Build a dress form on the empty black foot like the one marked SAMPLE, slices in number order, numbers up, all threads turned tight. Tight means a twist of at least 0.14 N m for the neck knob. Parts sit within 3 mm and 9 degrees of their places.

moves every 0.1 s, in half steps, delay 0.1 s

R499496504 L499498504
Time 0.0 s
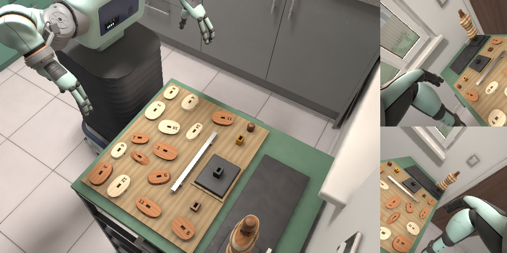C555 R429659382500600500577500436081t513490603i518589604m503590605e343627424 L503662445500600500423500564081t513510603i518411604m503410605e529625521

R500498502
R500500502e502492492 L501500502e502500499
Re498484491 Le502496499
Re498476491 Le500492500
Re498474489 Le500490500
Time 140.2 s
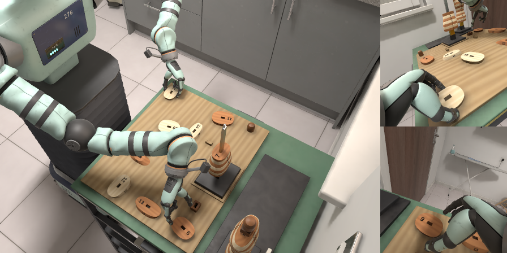C555 R492729336532589468430500429042t512502605i512577605m505536562e421696380 L482740457474589463419500558027t513489604i513435605m505463562e485667552

L499492498i502515497m500500497
L499482496t501483497i502517497m500500497
L505466487i501517497
L517450471t501483497m500500497
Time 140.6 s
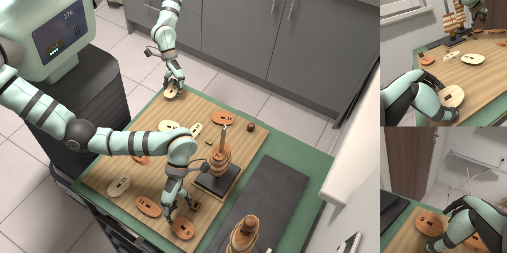C555 R492729336532589468430500429042t512502605i512577605m505536562e421696380 L483738457474589463419500558026t513488604i514436605m505463558e486666552

L527438455
L536432441e540470454
L540432433m500500498
L543430430500502500500
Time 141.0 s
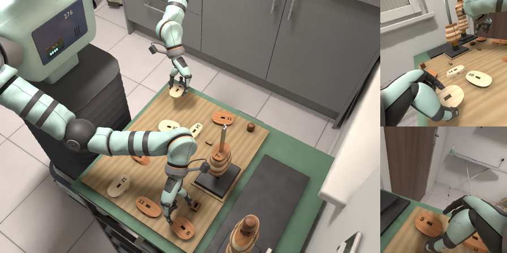C555 R492729336532589468430500429042t512502605i512577605m505536562e421696380 L490725446474589463419500558025t513487604i512436605m505463556e492660546

L543430430
L543430430m500499498
L541428430
L541428431
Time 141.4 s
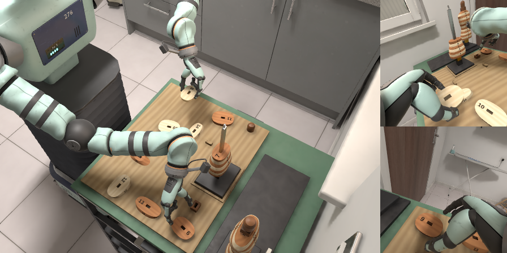C555 R492729336532589468430500429042t512502605i512577605m505536562e421696380 L500710430473589463419500559026t513487604i512436605m506463554e500655534

L543430432
L543432430
L543430430500502498500
L541430431e514468431
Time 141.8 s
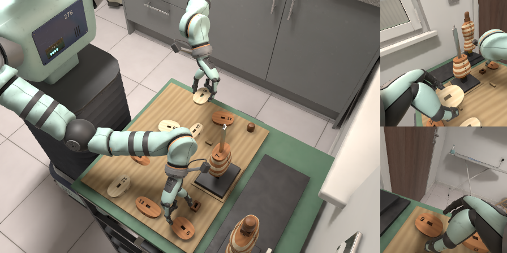C555 R492729336532589468430500429042t512502605i512577605m505536562e421696380 L510695415473589464419499559026t513487604i512436605m506462553e505649521

L541430431
L543430432
L541432431
L541432431498500500500
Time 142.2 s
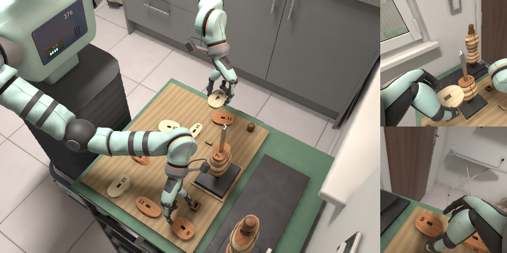C555 R492730336532589468430500429042t512502605i512577605m505536562e421696380 L520680399472589465420499560026t513487604i512436605m506462553e508642506

L534438434
L524450440t500483497
L516464450
L506476466
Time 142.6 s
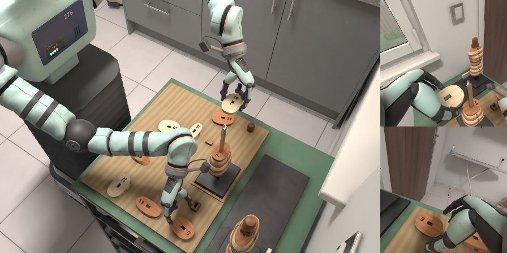C555 R492730336532589468430500429042t512502605i512577605m505536562e421696380 L527668385472589464420499561026t512487604i512436605m506462553e507638489

L500486484
hold
hold
hold
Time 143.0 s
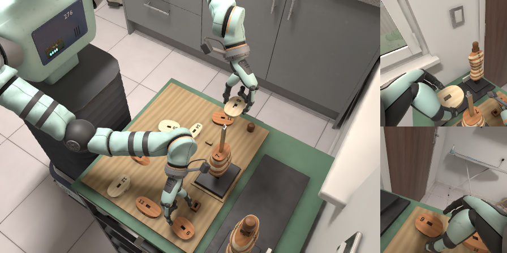C555 R492730336532589468430500429042t512502605i512577605m505536562e421696380 L528666381472589464420500560026t512487604i512436605m506462553e506637484

L498498500
hold
hold
R498504491 L491498494
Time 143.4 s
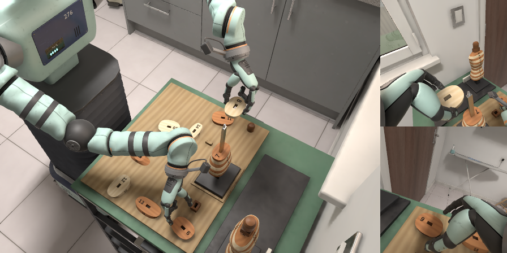C555 R492730336532589468430500429042t512502605i512577605m505536562e421696380 L528666381473589464420500560026t512487604i512436605m506462553e506637484

R500514482 L485498484500502500500
R502524474 L478498472
R503530470 L474500463500502500500
R501528478500500498500 L473502465500504500500
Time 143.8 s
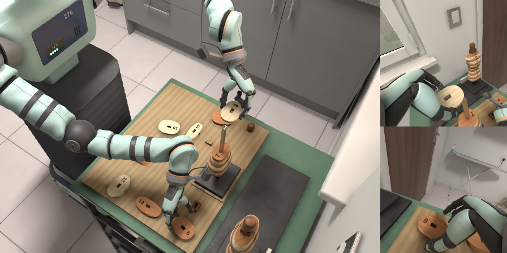C555 R493734332532589468430500429042t512502605i512577605m505536562e422694378 L525666377472589464421499561026t512487604i512436605m506462553e505637481

R498522489 L477506474
R496516499 L485512486
R495508503 L491518494
L496524499
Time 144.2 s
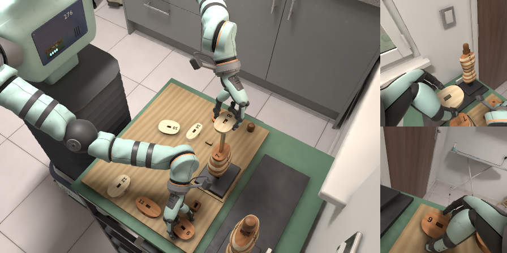C555 R494740329532589468430500429042t512502605i512577605m505536562e424691377 L521669371471589465422499562026t512487604i512436605m506462553e503638475

R498498501 L498532501
L498546501
L498560501
L498574501
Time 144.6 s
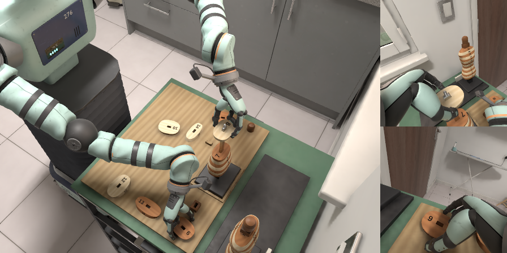C555 R494740329532589468430500429042t512502605i512577605m505536562e424691377 L521679371471589465422499562026t512487604i512436605m506462553e504643475

L498584501e499542496
Rt501500499 L498578501
R496496501 L496560501
L496536501
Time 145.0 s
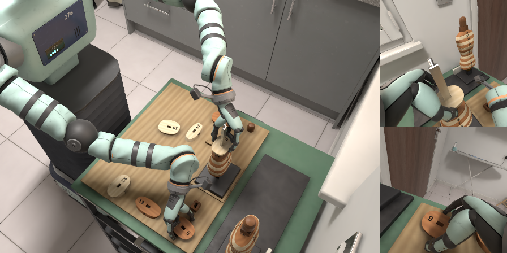C555 R494740329532589468430500429042t513502604i512577605m505536562e424691377 L521696371471589465422499562026t512487604i512436605m506462553e504652475

Rt500499500 L498518501
hold
hold
hold
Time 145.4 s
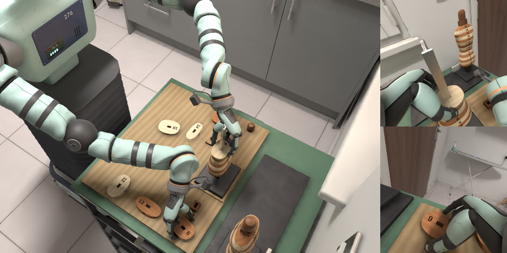C555 R493740329532589468430500429043t513501604i512577605m505536562e424691377 L521700371471589465422500562026t512487604i512436605m506462553e503655475

L498498501
Rt500504500i501497500 Lt501488498i502513498
Rt500506500i501495500 Lt500496500i500505500
Ri500495500 Lt500501500i500499500
Rt500505500i500494500 Lt500501500
Rt500505500i500494500 Lt500502500i500498500
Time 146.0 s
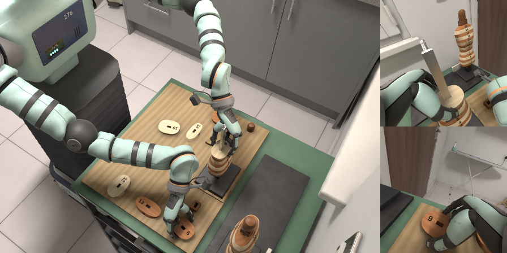C555 R494740329532589468430500429036t513506604i513572605m505536562e424691377 L521700371471589465422499562028t512489604i512434606m506462553e503655475

Ri500495500 Lt500502500i500498500
Rt500504500i500495500 Lt500506500i500494500m500500501
Ri500496500 Lt500510500i500489500m500501505
Rt501509500i501490499m500500498 Lt501509500i500490500m500502506
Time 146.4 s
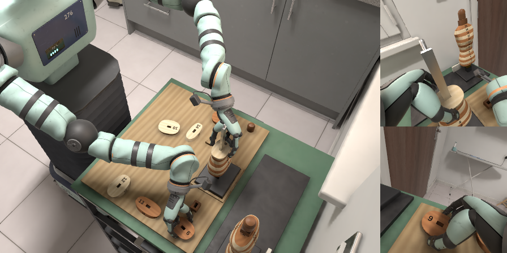C555 R494740329532589468430500429031t513509604i513568605m505536562e424691377 L521701371471589465422499562033t512492604i512430606m505462553e503655475

Rt501516499i501484498m500500497 Lm500501506
Rt501516498 Lm500500505
Rt501518497i502483497m500500497
R496494501i502483497m500500497 L497496503
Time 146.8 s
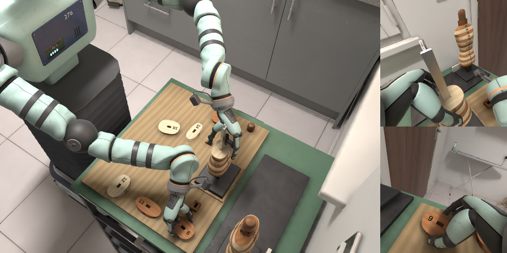C555 R494740329532589468430500429029t513510605i513567605m506536560e424691377 L521701371471589465422499562044t513500604i512422606m506464560e503655475

R497486503 L504494511m500500501
R497476503500496500500m500500497 L510490521
R500462508500488500500 L511486540500504500500m500500501
R501450513500480500500 L512484556500508500500
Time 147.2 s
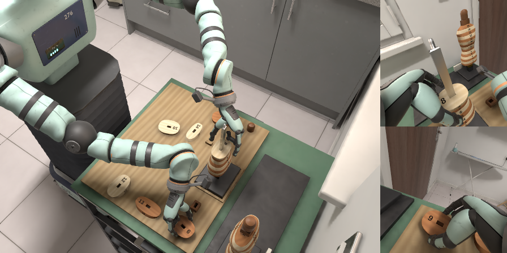C555 R494737329533589469432500427029t513511604i513567605m506537556e423692377 L523700374471589465422500563045t513500604i512422606m505464562e504655477

R502446517498472500500m500500498 L500492562500516500500
R506446520498466500500 L488506561500524500500
R508448520500462500500 L477518556500532500500
R508448518500462500500m500501499e479506475 L469528554500536500500
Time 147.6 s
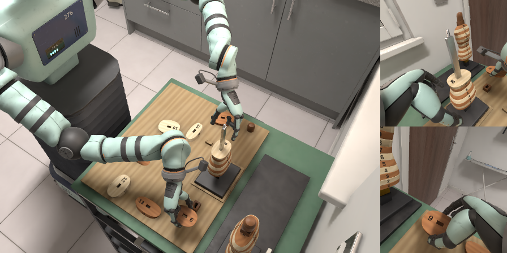C555 R495726334539589477450500413029t513511604i513567605m506537554e417698375 L523700388467589469432500573045t513500604i512422606m505463562e507655490

R508450518500462500500e482500471 L465532553500538502500
R508448520500462500500 L463532553500540502500
R508448520500462500500 L465530551500538500500
R508448518500462500500 L465532551502538500500
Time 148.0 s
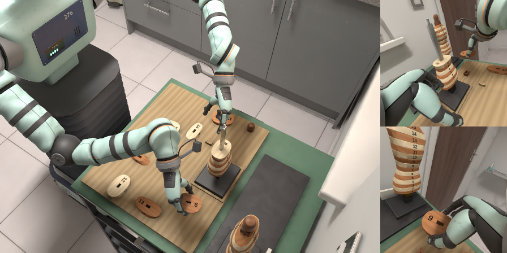C555 R498715338544589490477500403029t513511604i513567605m506538553e413700370 L515707400460589479455501589045t513500604i512422606m505463562e507661501

R508448518502464499500 L458534546501538502500
R508448518502464499500 L456534539500538502500
R508448518500462500500e497480470 L451536534500538500500
R508448518500462500500e499476469 L446538528500538500500
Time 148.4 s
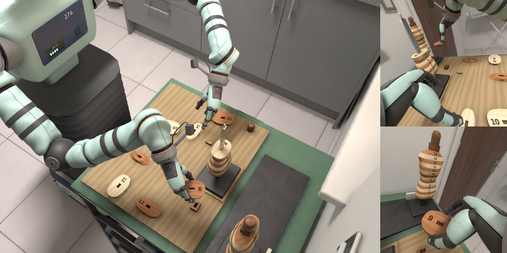C555 R500704343545589503506500400029t513511604i513567605m506538553e411698366 L507715410456589491482501598045t513500604i512422606m505463562e505667507

R508448518500462500500e502476474 L445536524500538500500
R508446518500462500500e504474476 L445536524502538500500
R510446521502462499500 L447536523502536500500
R510448521502462499500 L452532522500532500500
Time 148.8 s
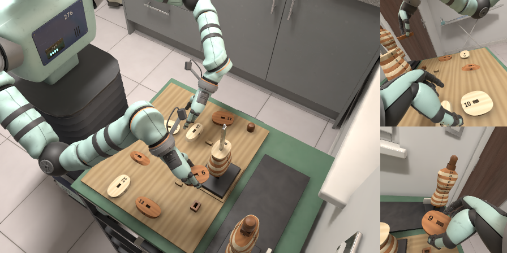C555 R503693348542589516535500406029t513511604i513567605m506538553e411693360 L495724416455589505511500599045t513500604i512422606m505463562e503674507

R508448518500462500500 L463524518500524500500
R508448518500462500500 L475514511502516500500
R510448521502464500500 L486504505502508500500
R510446521502464499500
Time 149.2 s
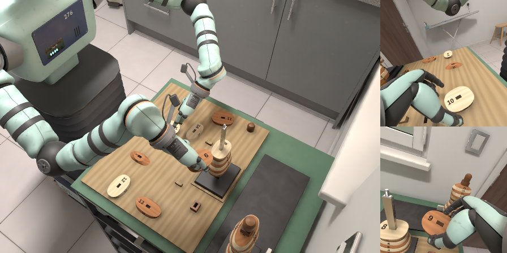C555 R505682353536589527561500420029t513511604i513567605m506538553e413687356 L488729419457589512527500596045t513500604i512422606m505463562e502678506

R511446521500462498500
R514448520500466500500
R520454519500474500500
R526462519500482498500
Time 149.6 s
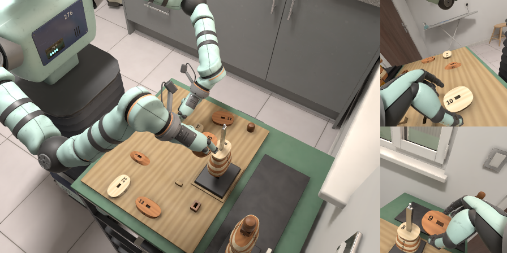C555 R508671357527589536579501439029t513511604i513567605m506538553e418678355 L488729419457589513527500596045t513500604i512422606m505463562e502678506

R525472516500490498500
R518482510
R507490504
hold
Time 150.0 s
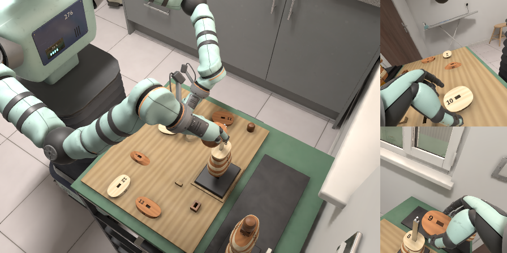C555 R514666360525589538583500445029t513511604i513567605m506538553e423672357 L488729420457589513527500596045t513500604i512422606m505463562e502678506

R496496501
hold
R498498501 L498500500
R502498509 L492506498
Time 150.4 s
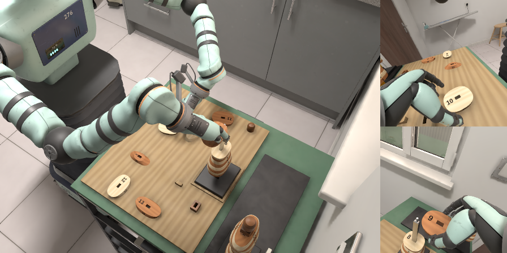C555 R514666360525589538583500445029t513511604i513567605m506538553e423671357 L488729419457589513527500596045t513500604i512422606m505463562e502678506

R508498516 L482512496
R516498528500500502500 L475524492
R522498538 L471532491498502501500
R520502536 L475532494
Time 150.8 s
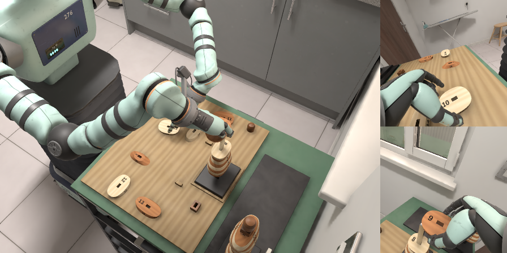C555 R517666365524589538583501445029t513511604i513567605m506538553e425670359 L484734418456589513528500596045t513500604i512422606m505463562e501680505

R517504531 L482526496500500500500
R510508521 L490518498
R502516511 L496510499
R499522504
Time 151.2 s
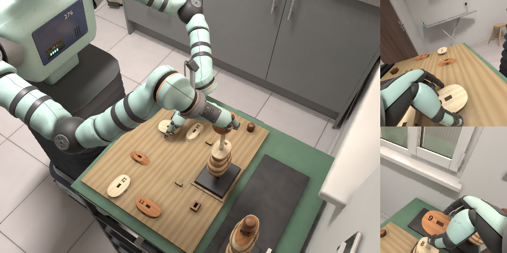C555 R521669371524589538583501445029t513511604i513567605m506538553e428670363 L481740417456589512528501596045t513500604i512422606m505463562e499685504

R498526501
R496540499
R496552499
R498568500
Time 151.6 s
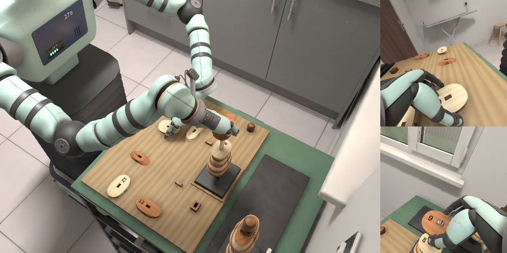C555 R521677371524589538583501445029t513511604i513567605m506538553e426674363 L482740417456589512528501596045t513500604i512422606m505463562e499685503

R498578501
R498572501
R496558499
R496536499
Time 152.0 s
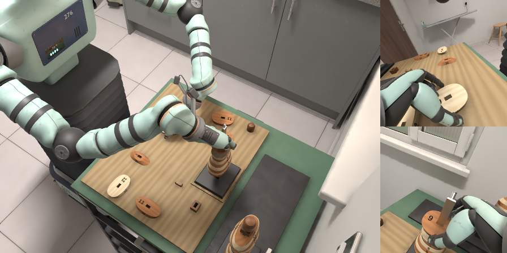C555 R521694371524589538583501445029t513511604i513567605m506538553e422683365 L482740417456589512528500596045t513500604i512422606m505463562e499685504

R498516501
R498506501
hold
hold
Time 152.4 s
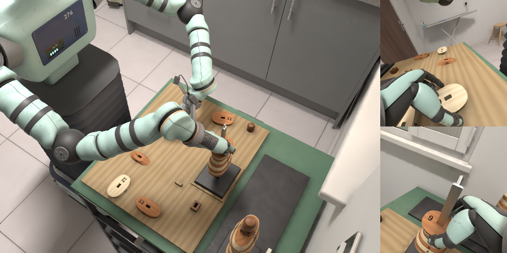C555 R521698371524589538583501445029t513511604i513567605m506538553e421686365 L482740417456589512528501596045t513500604i512422606m505463562e499685504

Rt500508499i500491499 Lt500495500i500504500
Rt500499500i500500501
Ri500501500 Lt500495500
Rt500499500i500502500 Lt500496500i500504500
Rt500498500i500502499 Lt500496500
Rt500497500i500503500 Lt500496500i500504500
Rt500492500i500508500m500499503 Lt499496500i500504500
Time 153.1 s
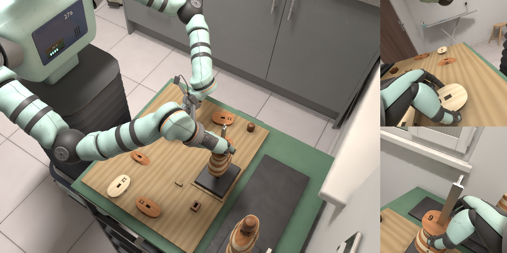C555 R521698371524589538583501445033t513508604i513569605m506538553e421686365 L482740417456589512528500596036t513494604i512428606m505463562e499685504

Rt500492500i500509500m500500505 Lt499500500i501500500
Rm500500505 Lt500494500i501506500m500500499
Ri500503500m500500505 Lt500487499i501512499m500500497
Rt500499500m500500504 Lt501483499i501516499
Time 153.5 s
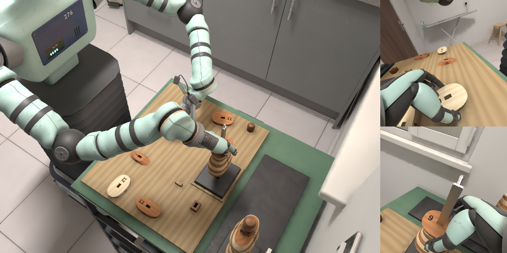C555 R521698371524589538583501445044t513501604i513578605m506537557e421686365 L482740417456589512528500596035t513493604i513428606m505463562e499685504

Rm500499504 Lm500500497
R493494494 L498492500t501482498i501517498m500500497
R487492487 L500482498500498500500t501482498
R474488478 L507466496500492500500m500500497
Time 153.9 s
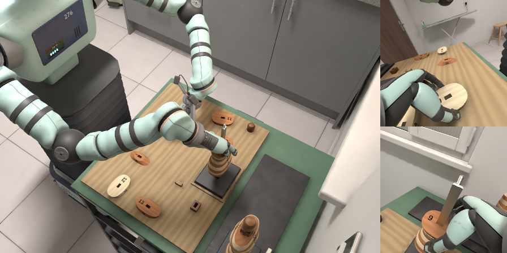C555 R521698370524589538583501445045t513500604i513579605m506536562e421686365 L482740417456589512528500596032t513492605i513430606m506463559e499685504

R458484468 L517450490500486500500
R438490465 L526438484500478500500e518460504
R422506472 L536434478500468500500m500500498
R410522483 L543432475500464500500
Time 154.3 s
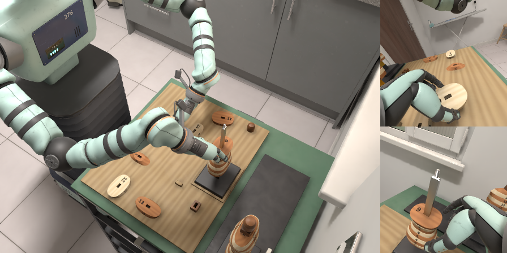C555 R512696364525589538583500444045t513500604i513579605m506536562e414689360 L486730415455589508517500598032t513491605i512430606m506463556e502678505

R403534492500502500500 L543430473500464500500
R402542498 L543430473500464500500m500499498
R402544500 L543430473498464500500
R402544498501502502500 L545432476499464498500
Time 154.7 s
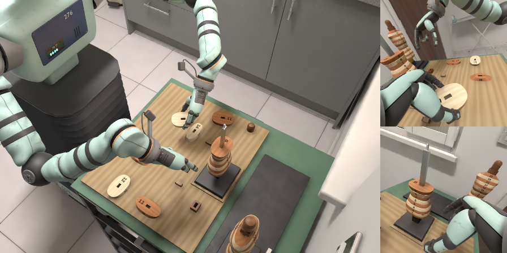C555 R492703361526589537582499443045t513500604i513579605m506536562e396701356 L496715408454589495489500599032t513491605i512430606m506463554e505668506

R402546498 L543432475500464500500
R402546498 L543432475500464500500
R402544498 L543430473500464500500
R402544498500502500500 L543430473500464500500
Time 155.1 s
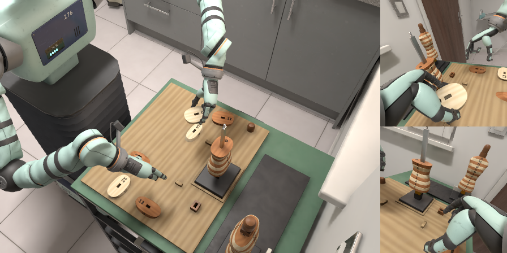C555 R470713360526589537582500442045t513500604i513579605m506536563e374710356 L506701402458589483462500593033t513491605i512430606m506462553e507658505

R402546498 L543432475500464498500
R405544500 L543430475500462498500
R410540499501502502500e405504537 L543430475498462500500
R424534499 L543432473498464500500
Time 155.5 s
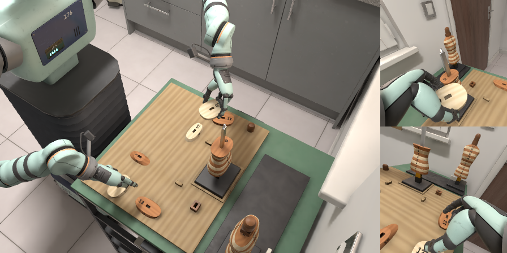C555 R449723360527589536581499441045t513500604i513579605m506536563e349713362 L517685395464589472438500578033t513491605i512430606m506462553e508648500

R449524500500500500500 L541434473500466498500
R471514499 L534440469500470498500
L525450463500478498500
R498498501 L516462465500488498500
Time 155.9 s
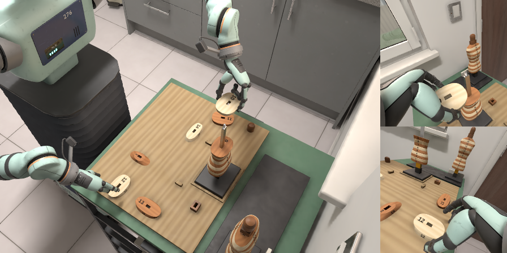C555 R437729359527589536580500441045t513500604i513579605m506536563e336713368 L526671389473589464420500560033t513491605i512430606m506462553e507639492

L506478473
L499488485498498500500
hold
L498496501
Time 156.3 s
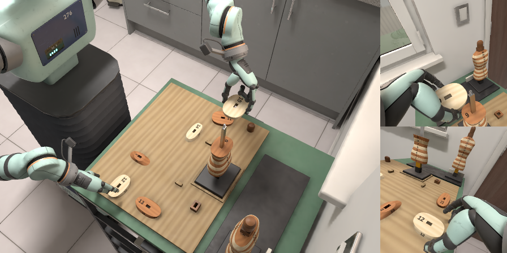C555 R437730359527589537580500441045t513500604i513579605m506536563e336712368 L529666382475589462417500555033t513491605i512430606m506462553e506636485

hold
hold
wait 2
L499496504
R500498502
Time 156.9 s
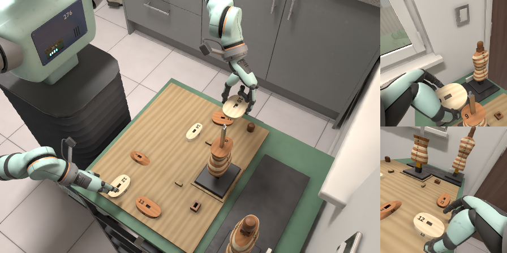C555 R437730359527589537580500441045t513500604i513579605m506536563e336712368 L529666382475589462417500555033t513491605i512430606m506462553e506636485

L499498504
hold
hold
L493496496
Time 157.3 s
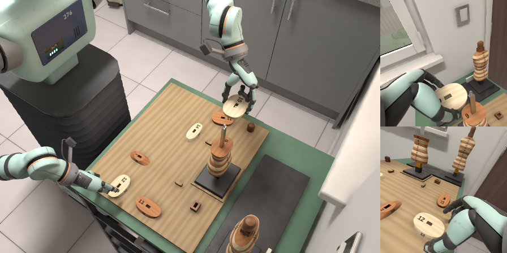C555 R437730359527589537580500441045t513500604i513579605m506536563e336712368 L529666382475589462417500555033t513491605i512430606m506462553e506636485

L487496487
L479498477
L475500467
L475502467500502500500
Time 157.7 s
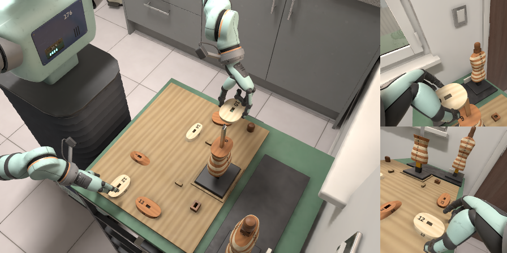C555 R437730359527589537580500441045t513500604i513579605m506536563e336712368 L525666378475589462417500555033t513491605i512430606m506462553e505636482

L476502472
L484506482500500500500
R499496504 L492514492e496504489
L496520499e499506494
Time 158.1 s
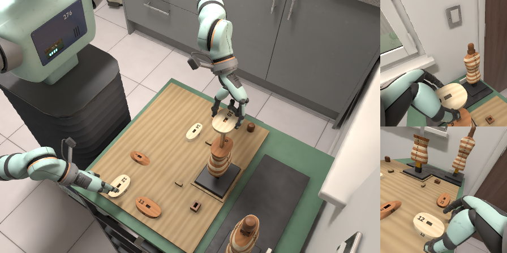C555 R437730359527589537580500441045t513500604i513579605m506536563e336712368 L522668372475589462417500556033t513491605i512430606m506462553e504637476

L498524501
L497534503
L497544503
L500560502
